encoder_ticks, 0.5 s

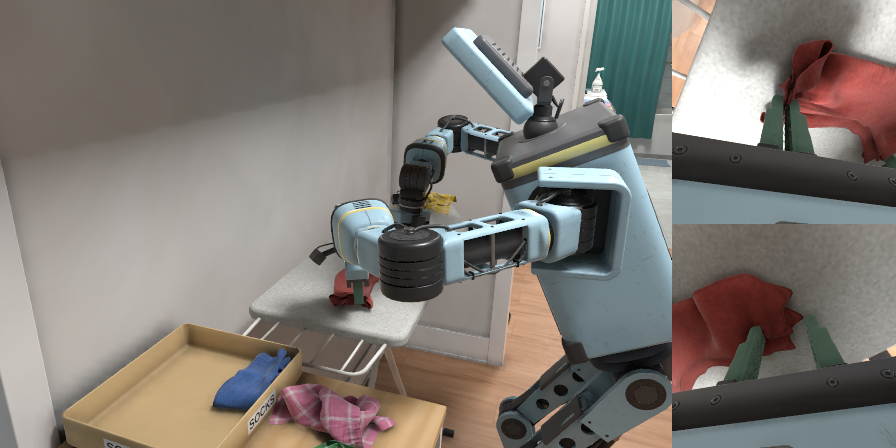R joints 124 38 -107 123 -94 70 -59, 415 -117 906, 7 11 -99, -59 -80 -13, 46. L joints 114 52 -94 115 93 -72 80, 458 186 912, 1 -25 -97, 32 -92 24, 4. Torso joints 418. Base. Camera 155 1249 1466, 30 -90 -33, -95 -32 -1
3462,2479,830,3447,977,2842,1381,46,3342,2640,975,3351,3104,1226,2957,4,418,0,0,2048

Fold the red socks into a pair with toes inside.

3455,2476,827,3443,968,2838,1382,46,3342,2640,974,3351,3104,1226,2957,2,418,0,0,2048
